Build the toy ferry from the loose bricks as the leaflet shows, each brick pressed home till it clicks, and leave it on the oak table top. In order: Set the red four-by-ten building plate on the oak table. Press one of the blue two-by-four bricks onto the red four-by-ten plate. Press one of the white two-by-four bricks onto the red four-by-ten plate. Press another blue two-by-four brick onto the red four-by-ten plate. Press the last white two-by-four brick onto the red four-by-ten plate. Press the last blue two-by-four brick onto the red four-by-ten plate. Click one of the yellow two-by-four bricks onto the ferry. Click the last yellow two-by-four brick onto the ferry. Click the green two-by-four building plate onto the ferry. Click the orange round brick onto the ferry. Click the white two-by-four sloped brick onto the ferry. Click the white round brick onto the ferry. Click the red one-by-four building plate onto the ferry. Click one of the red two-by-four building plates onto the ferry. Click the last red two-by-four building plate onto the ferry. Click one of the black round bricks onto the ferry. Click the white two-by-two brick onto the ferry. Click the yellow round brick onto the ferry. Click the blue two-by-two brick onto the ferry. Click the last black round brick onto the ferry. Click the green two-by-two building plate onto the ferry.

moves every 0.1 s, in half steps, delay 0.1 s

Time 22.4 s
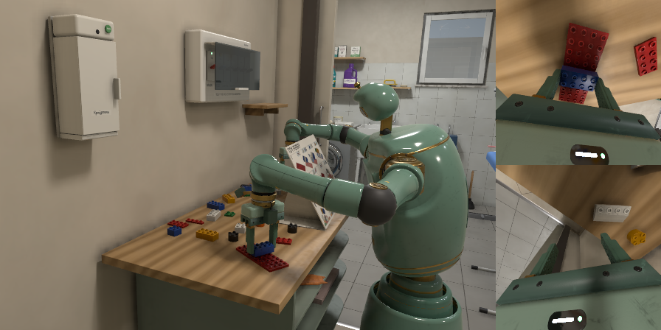C511 R553604692500600500407500463081e621556715 L512612494500600501583499555062e572565454

L502506500
L500506500
L500508500
L500512500
L500514500
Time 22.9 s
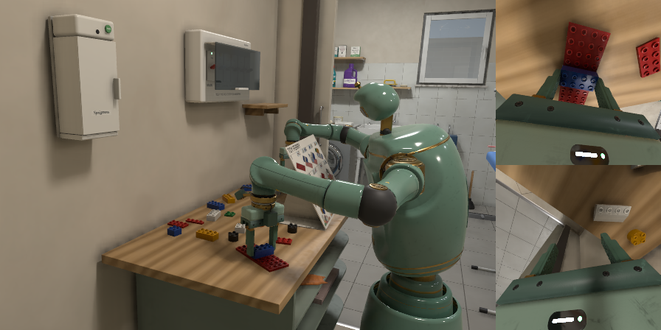C511 R553604692500600500407500463081e621556715 L512613494500600501583500555062e572565454

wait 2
L500518500
L500522500
L500524500
L500524500
L500522500
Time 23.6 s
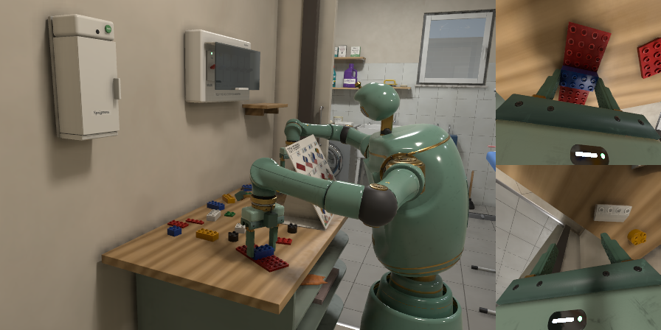C511 R554604693500600500407500463081e621556715 L512613494500600501583500555062e572565454

hold
hold
L500524500
hold
L500526500
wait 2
L500526500502500502500
hold
L500524500500500500500
L500524500495500497500
hold
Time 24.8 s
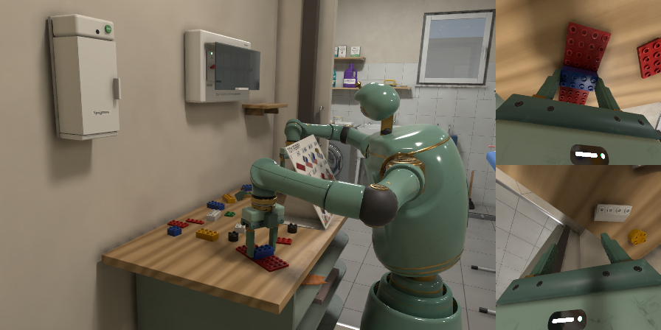C511 R553604693500600500407500463081e621556715 L512613494500600501583500555062e572565454

hold
hold
L500524500500500500500
hold
hold
L500512500500502500500
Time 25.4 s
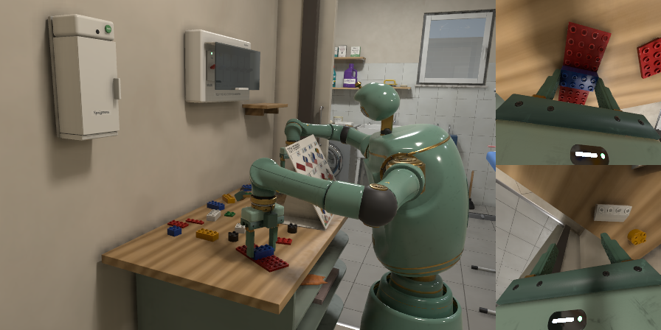C511 R553604693500600500407500463081e621556715 L512613494500600501583500555062e572566454

L502504500500502500515
L500500500
hold
hold
hold
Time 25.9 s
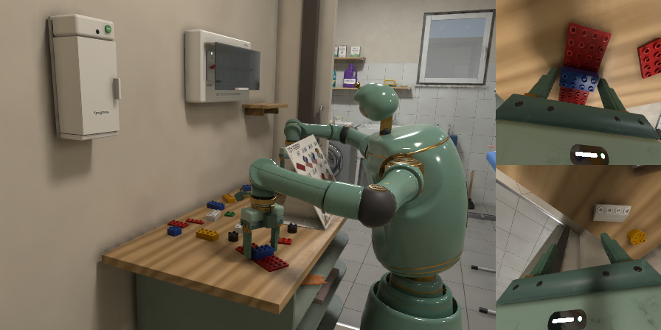C511 R553604692500600500407500463081e622556715 L512613494500600501584499555077e572565453

L502500500
hold
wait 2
R490500482 L500480500
R478500460 L504456499
R463498438 L522440496498500500500
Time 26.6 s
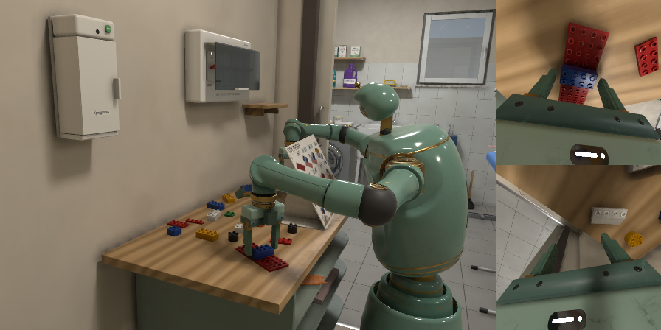C511 R551604688500600500407500463081e618555714 L513609494500600501584500555077e572564453

R452498422 L543432490
R448498412 L562432486
R446498411 L578436483
R448498412 L584446481
R452498420 L580462482500498498500
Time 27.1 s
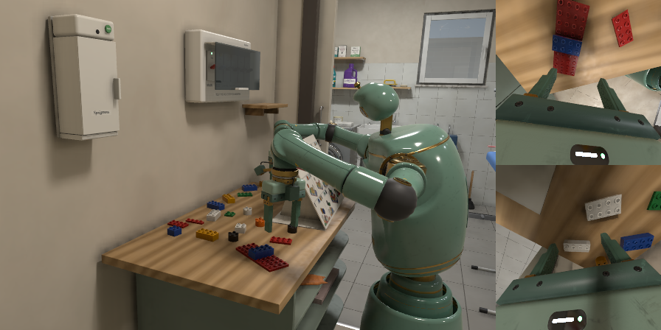C511 R536604665500600500407500463081e596553705 L530592490499600500584501555077e584560447

R463500438 L561488488
R475500458 L535510493
R488500480 L518514497
hold
R500498500
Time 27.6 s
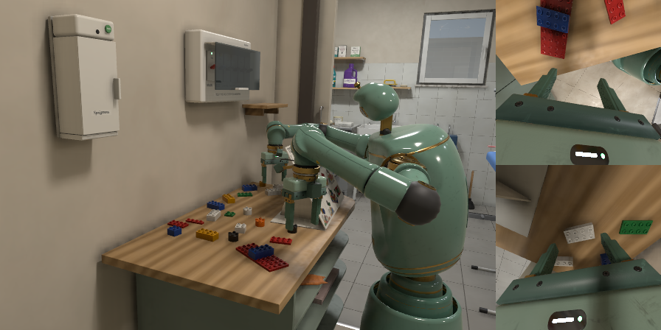C511 R530604655500600500407500463081e588553699 L538592488500600500583500555077e591561445

hold
hold
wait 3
R500516500
R498532500
R498538500
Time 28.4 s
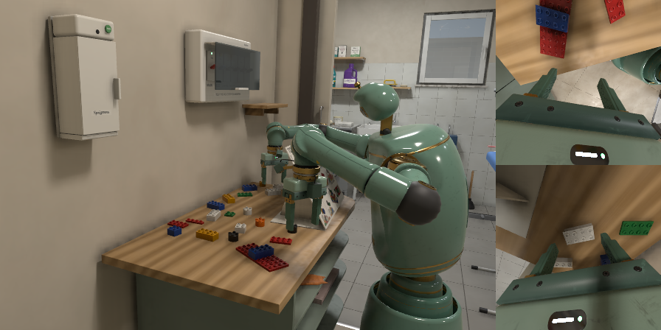C511 R530607655500600500407500463081e587555699 L538592488500600500583500555077e591561445

R500538500
R502534500
R500528502
R500516500
hold
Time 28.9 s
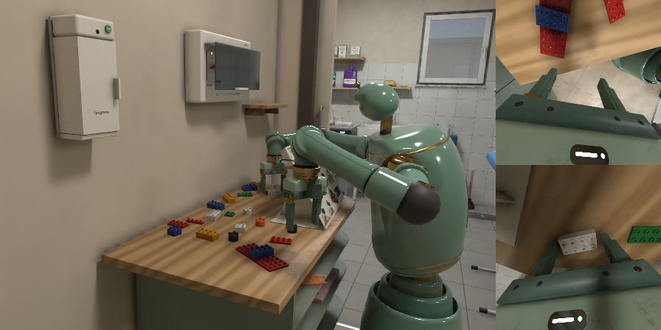C511 R529616655500600500407500463081e587559699 L538592488500600500583500555077e591561445

hold
R502498500500500500460
R500500500500500500460
R500500500500500500460
R502500500500500500490
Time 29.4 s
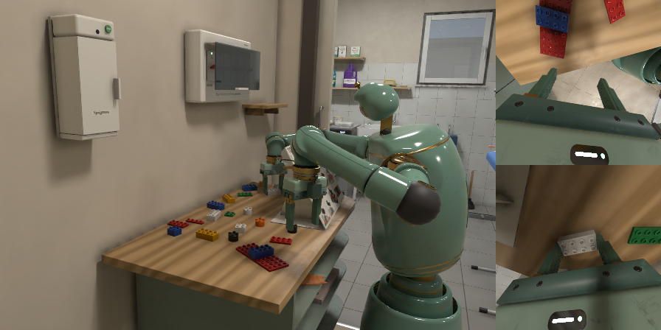C511 R529616655500600500407500463062e587559699 L538592488500600500583500555077e591561445

R502500502500500500490
R502500502500500500490
hold
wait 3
R500478500
R502454500
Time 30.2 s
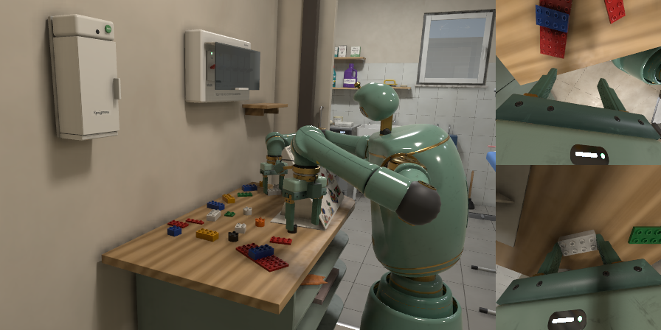C511 R530614655500600500407500463062e587558699 L538592488500600500583500555077e591561445

R507432503
R516420507
R529410511
R538402517
R545400520
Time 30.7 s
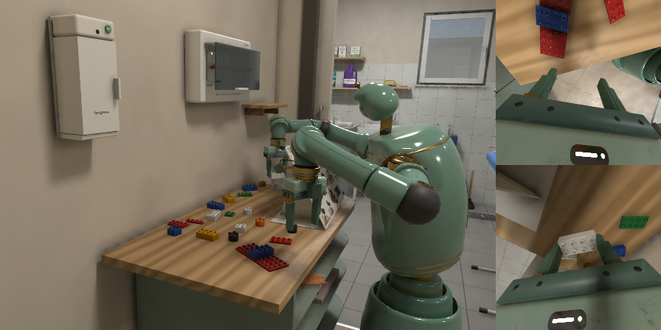C511 R535592658499600500407499463062e593547701 L538592488500600500583500555077e591561445

R547402519
R547402519
R547402519
R548400517
R549402511
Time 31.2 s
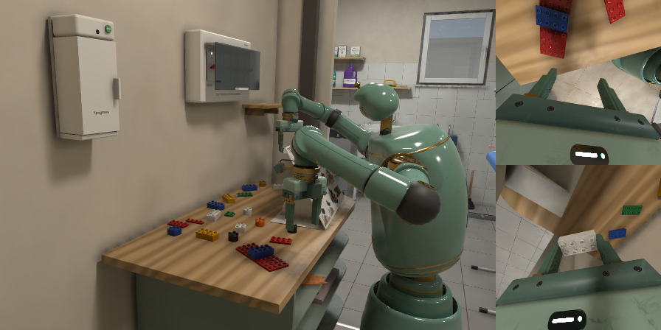C511 R547565663499600499407499463062e604533702 L538592488500600500583500555077e591561445

R550402504
R549402499
R549408488
R547422481
R537458482
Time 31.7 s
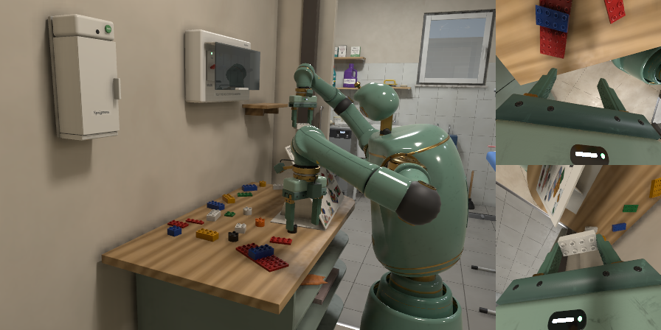C511 R560540661499600500407499463062e613519698 L538592488500600500583500555077e591561445

R524492487
R511506496
hold
hold
hold
B500501500
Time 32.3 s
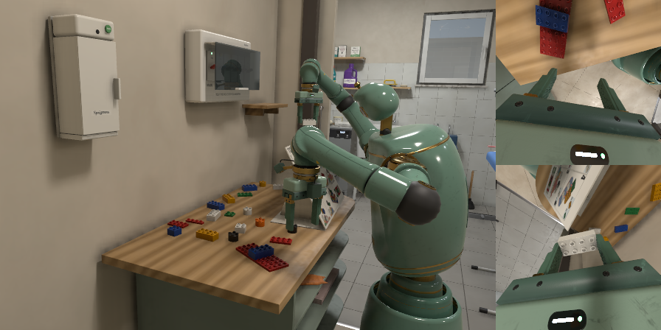C511 R563539660500600500407500463062e614518698 L538592488500600500583500555077e591561445

B499506498
B498512496
B497518494
B496524492
B496529490
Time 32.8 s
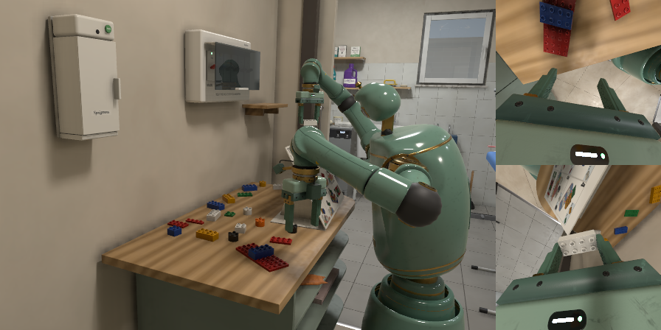C511 R564539655500600500407500464062e616519691 L537592484500600500584500554077e588561438

B495534488
B494540486
R501498498 B493545485
B493548484
B493551483
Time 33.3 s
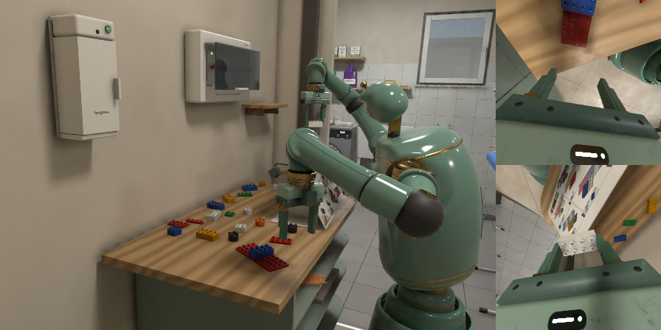C511 R568539638500600500405500469062e622518670 L532592468500600500587500550077e580561419

B493553482
B492556481
B492557481
B492557480
B492557480
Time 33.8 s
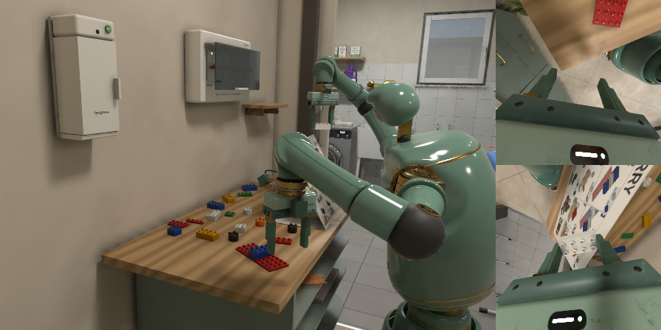C511 R571539613500600500403500476062e627518642 L523592447500600500590500544077e567561394

B492557481
B492555482
B492553482
L501498502 B492550483
B493546484
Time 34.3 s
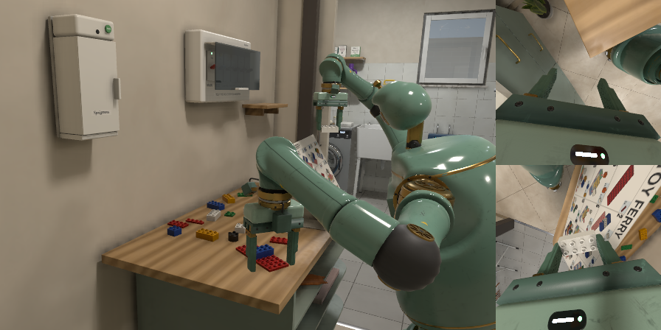C511 R572539589500600500401500483062e630518614 L513592427500600500593500537077e554561371

B494542486
B495537488
B495532489
B496527491
B497522493
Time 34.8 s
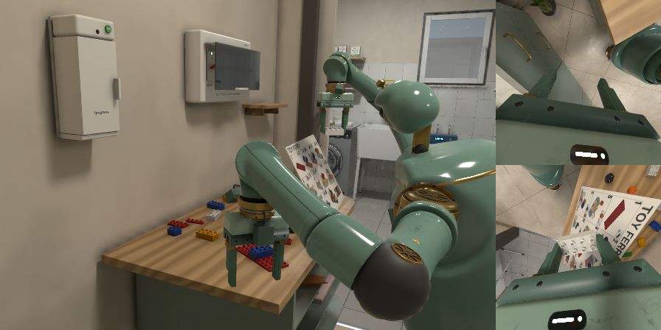C511 R572539572500600500401500488062e631518596 L505592413500600500595500532077e544561357

B497515495
B498509497
L504496503498500501500
hold
L500500500
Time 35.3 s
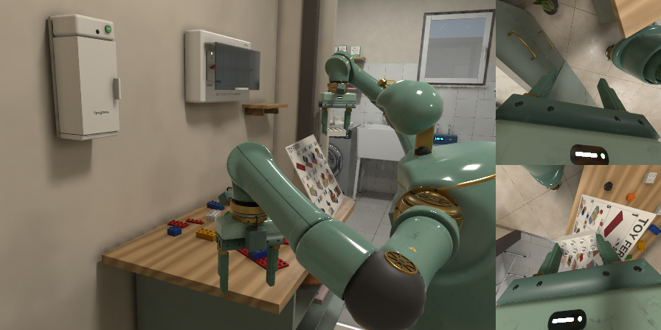C511 R572539567500600500401500489062e632518591 L503592409500600500595500531077e541560353

hold
hold
hold
R491510487500498500500
R481520471500496500500
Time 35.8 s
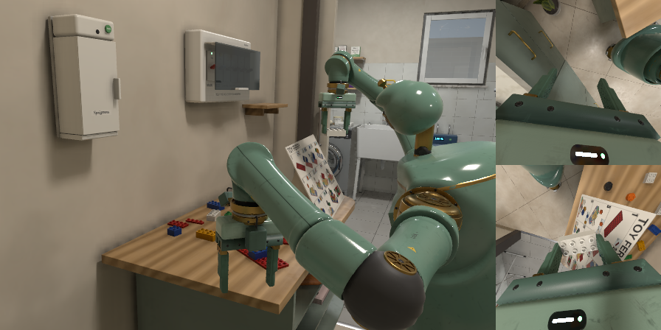C511 R572539567500600500401500489062e630519591 L503592409500600499595500531077e541561353

R470532453500492500500
R461544439500490500500
R455550433500488500500
R453552429498488501500
R453552428498488501500
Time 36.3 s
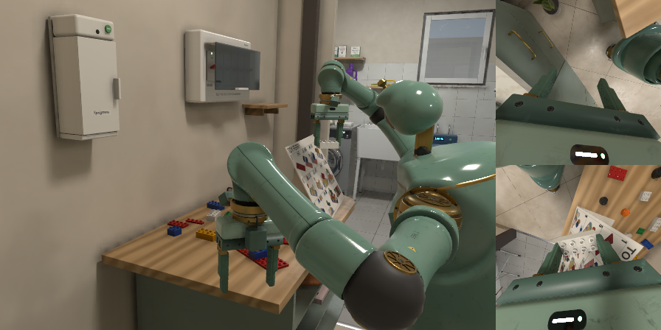C511 R562551552500600501402500480062e614524591 L502592409500600499595500531077e541561353

R451552428498488501500
R451552428498488501500
R453552428498488501500
R453552428499488503500
R450552427501488502500
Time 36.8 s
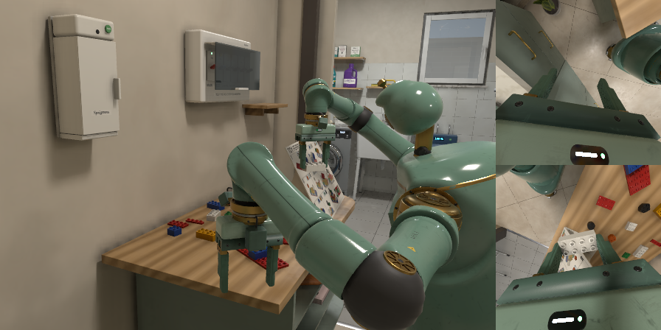C511 R548565533501600500405501470062e593530583 L502592409500600499595500531077e541561353

R450552427500488500500e428530454
R450552427498488501500e434536453
R451552428499488503500e436534445
R451552428499488503500e444528441
R450552427499488503500e449528438
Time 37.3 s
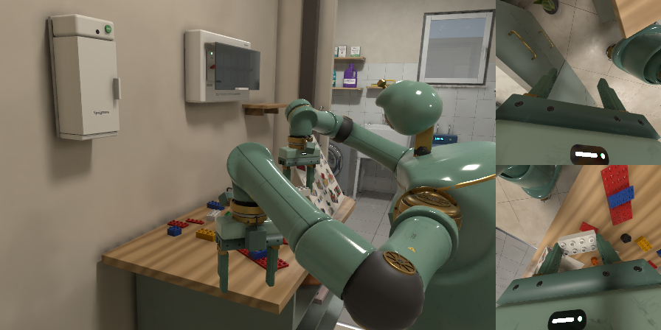C511 R534580513501600500409501459062e575537568 L502592409500600499595501531077e541560353

R450554427499488503500e451530433
R451554428501488502500e456532430
R452554430501490502500
R458558438499490503500
R463560449499488503500
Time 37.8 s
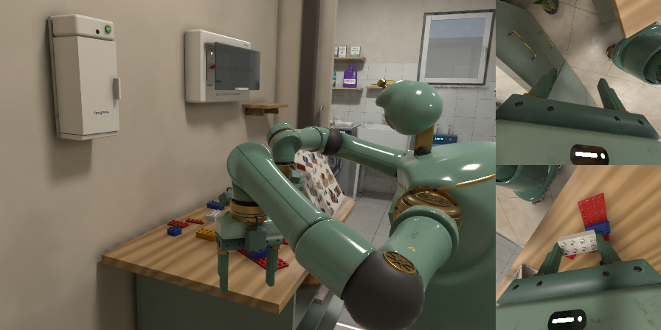C511 R521595493501600500414501450062e563546549 L502592409500600499595501531077e541560353

R476550470499490503500
R488536486501494502500
R496518496500496500500
hold
hold
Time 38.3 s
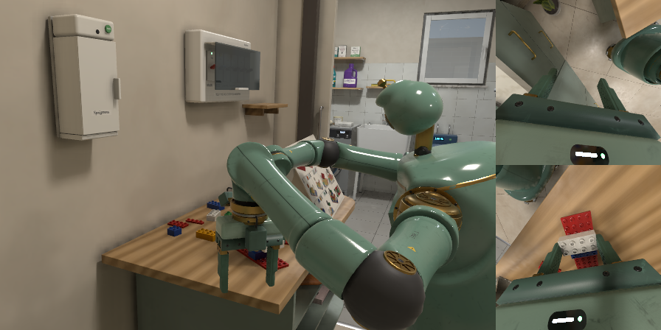C511 R517605487500600500417500444062e561551544 L502592409500600499595500531077e541560353

hold
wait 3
R499502503499502503500
R496506504497502504500
R497512504
R501516502
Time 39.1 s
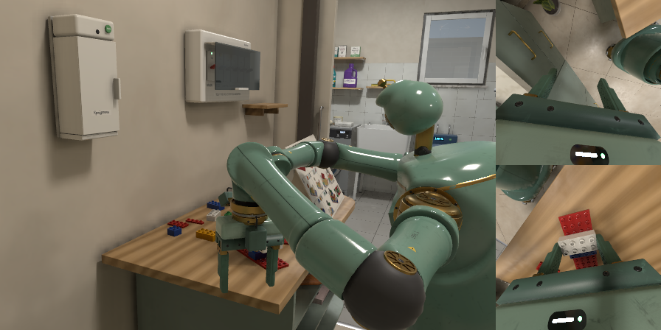C511 R516607488499600499417499444062e561552545 L502592409500600499595500531077e541560353

R500516500
R500516500
R500516500
R499514503
R499510503
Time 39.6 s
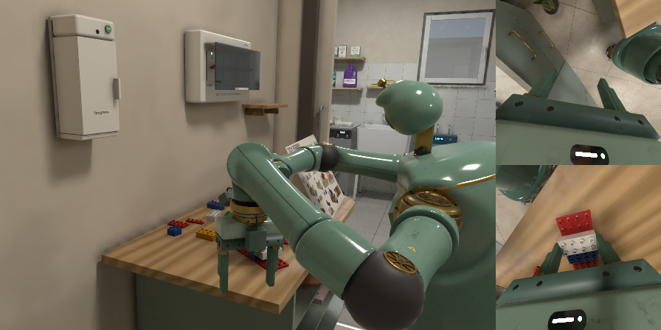C511 R515611488499600499417499444062e561555545 L502592409500600500595500531077e541560353

R501508502
R502508499
R502506499
R500506500
R500508500
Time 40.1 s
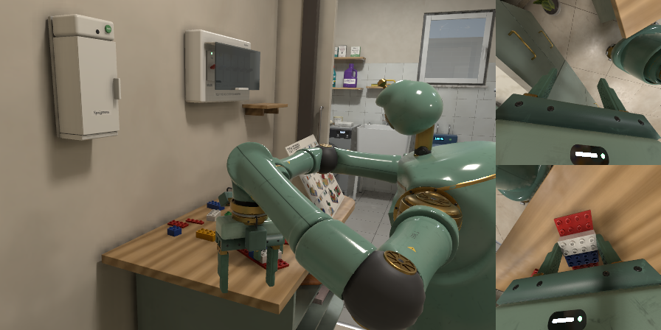C511 R515613488499600499417499444062e561556545 L503592409500600500595500531077e541560353

R500510500
R500514500
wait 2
R500518500
R500520500
R500524500
R500522500
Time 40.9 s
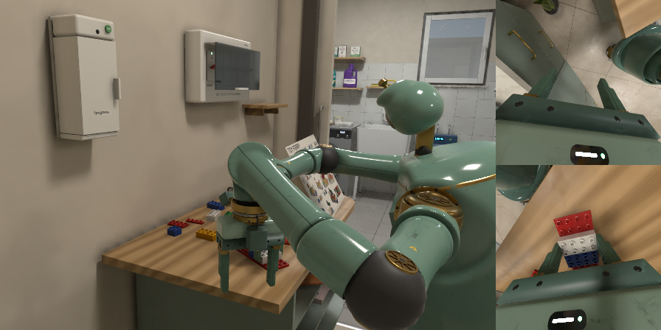C511 R515614488499600499417498444062e561557545 L503592409500600499595500531077e541560353

R500522500
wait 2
R500522500497500499500
R500522500496500497500
R500522500500500500500
R500522500504500504500
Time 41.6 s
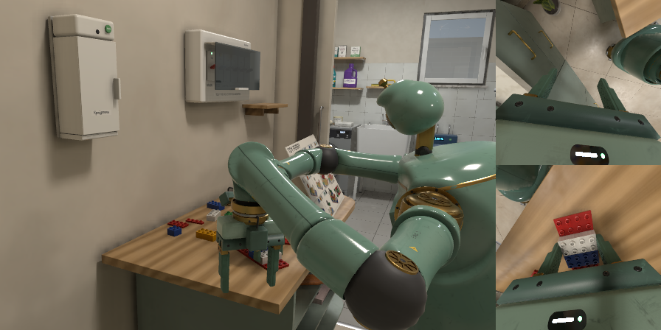C511 R515614488499600499417499444062e561557545 L503592409500600499595501531077e541560353

hold
hold
R500522500498500501500
R500522500497500499500
hold
hold
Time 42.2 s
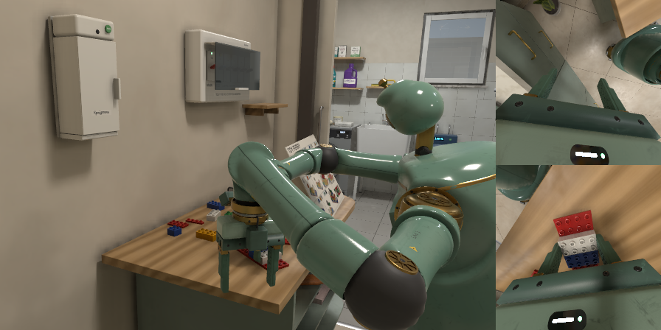C511 R515614488499600500417499444062e561557545 L503592409500600500595501531077e541560353

R500512500
R500502500498500501515
R502500499
hold
hold
hold
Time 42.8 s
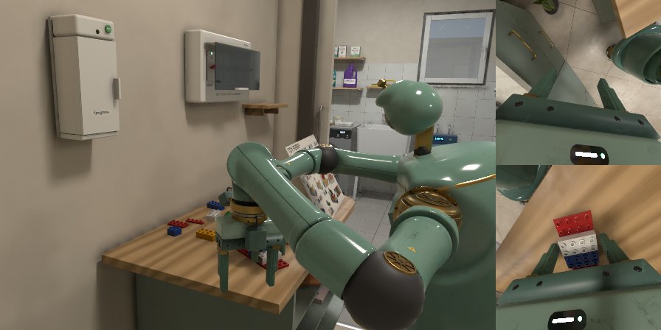C511 R516614488499600499417499444077e561557545 L503592409500600500595500531077e541561353

hold
R501480502
R501462502500502500500
R505452506500520500500e503482505
R513448516499538498500
R525442537499548498500
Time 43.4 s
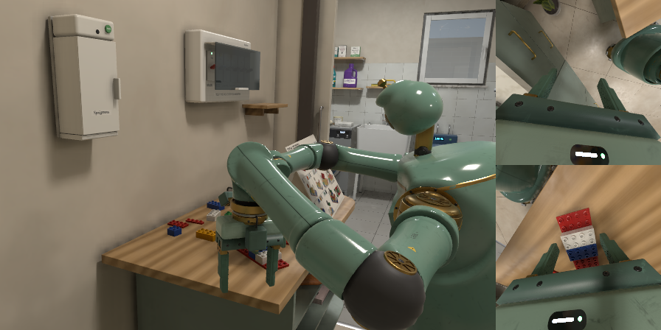C511 R516606489499600499412499453077e562552548 L503592409500600500595500531077e541561353

R538436553502550499500
R547436562502552499500
R549438567502552499500
R550440569501554497500
R550440569501556497500
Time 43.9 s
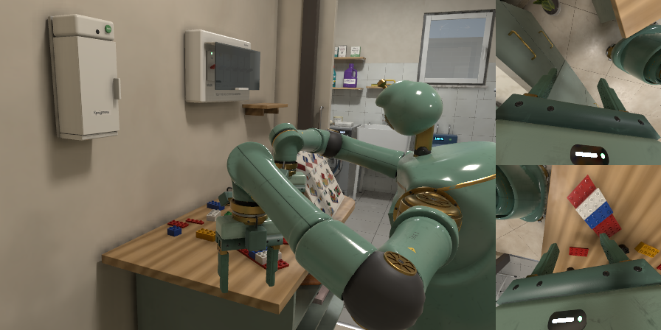C511 R527589505498600500400498500077e571543565 L502592409500600500595500531077e541561353

R550440569501558497500
R550440569501560497500e547480555
R552440568502558499500
R550440569502558499500
R549440567501558497500
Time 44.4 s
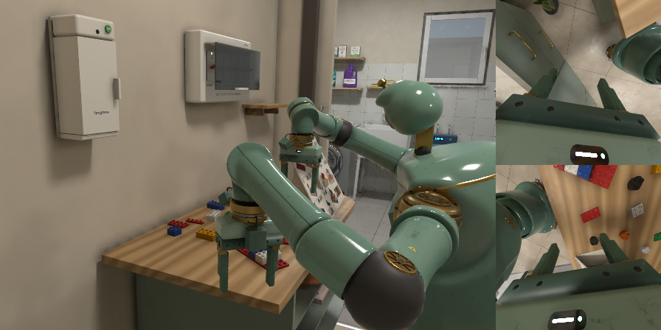C511 R540572523499600500415499553077e585537580 L502592409500600500595500531077e541560353

R549440567501560497500
R552440568501560497500
R552440568500558500500
R549440567500558500500
R549440567501560497500e578458517
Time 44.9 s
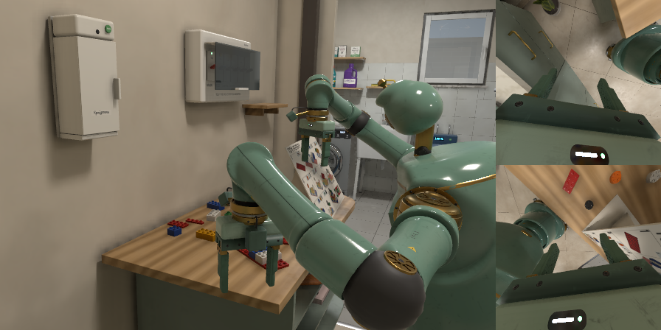C511 R554556542499600500456500590077e603529589 L502592409500600500595500531077e541560353

R549440567501560497500e585452509
R549438567502558499500e583458505
R550442569500556500500
R547450566499554498500
R538470553501552497500
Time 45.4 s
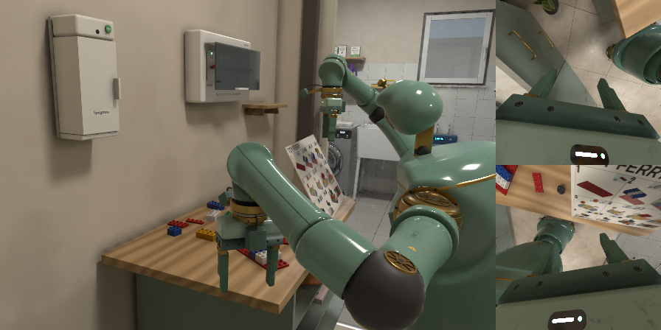C511 R567540560499600499510501599077e625520591 L503592409500600500595500531077e541560353

R525492537502548499500
R514506520502536499500
R506512508502522499500
R504508503500512500500
R500502500500504500500
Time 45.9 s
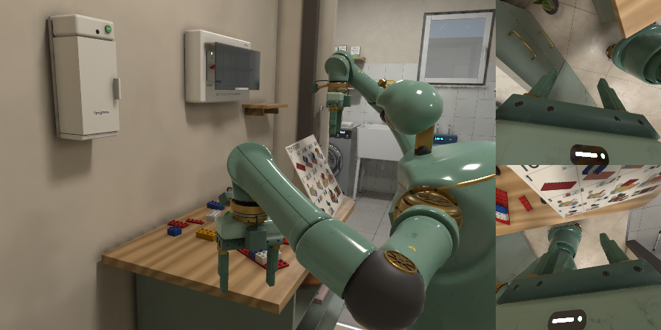C511 R572539567500600500543500590077e630521593 L502592409500600499595500531077e541560353

hold
hold
hold
B501496501
B502488504
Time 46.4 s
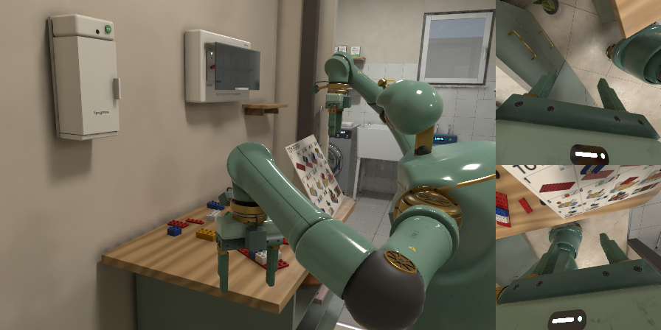C511 R572540567500600500544500590077e629521593 L502592409500600499595500531077e541560353

B503479507
B505471510
R504500503 B507463512
B508455515
B509449517
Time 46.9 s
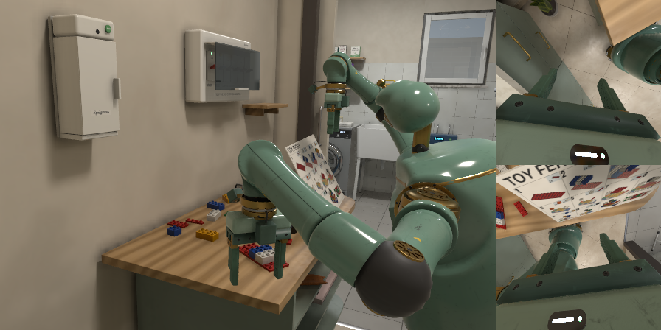C511 R572539580500600500540500592077e629521610 L508592419500600500594500534077e551560367

B510444518
B511439520
B512435522
B513433522
B513433522
